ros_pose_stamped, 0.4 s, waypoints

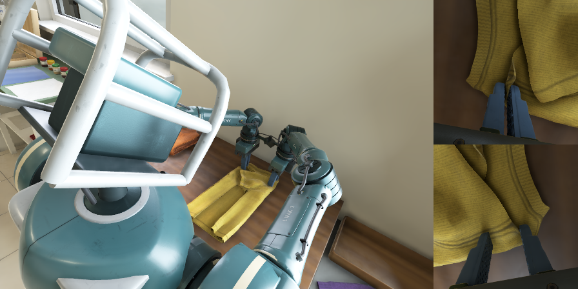R 615 -67 18, -1 7 -100, 100 2 -1, 35. L 611 59 17, 0 -7 -100, -100 -1 0, 6. Base. Camera -99 -248 614, 70 45 -56, 60 -79 12
right_pose: {position: {x: 0.6153, y: -0.0668, z: 0.0183}, orientation: {x: -0.701, y: -0.713, z: -0.022, w: 0.030}}
right_gripper: {position: 0.0346}
left_pose: {position: {x: 0.6105, y: 0.0593, z: 0.0173}, orientation: {x: 0.710, y: -0.703, z: 0.026, w: 0.027}}
left_gripper: {position: 0.0057}
base: {forward: 0.0000, left: 0.0000, turn_left: 0.000}

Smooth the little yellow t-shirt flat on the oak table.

right_pose: {position: {x: 0.6154, y: -0.0659, z: 0.0120}, orientation: {x: -0.701, y: -0.713, z: -0.022, w: 0.030}}
left_pose: {position: {x: 0.6107, y: 0.0592, z: 0.0157}, orientation: {x: 0.710, y: -0.703, z: 0.026, w: 0.027}}
left_gripper: {position: 0.0071}
